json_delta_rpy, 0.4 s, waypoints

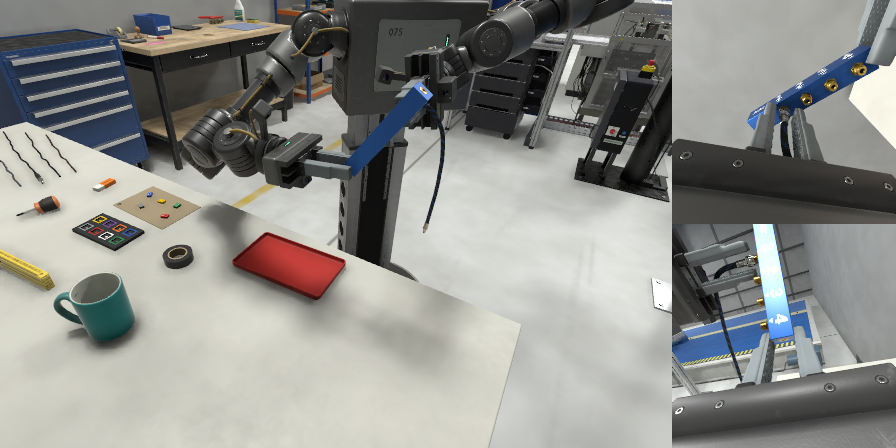R 585 -295 299, 64 76 9, 76 -64 -4, 24. L 605 -223 392, 76 -65 -4, 9 17 -98, 20. Camera 1089 -442 560, -79 21 -57, 23 97 3

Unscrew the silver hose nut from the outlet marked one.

{"right": {"position": {"x": -0.2, "y": -0.3, "z": 1.0}, "rotation": {"roll": 0.2, "pitch": -0.3, "yaw": 0.1}, "grip": 0.00}, "left": {"position": {"x": 1.9, "y": 0.0, "z": 0.1}, "rotation": {"roll": 30.3, "pitch": -22.0, "yaw": -7.3}}}
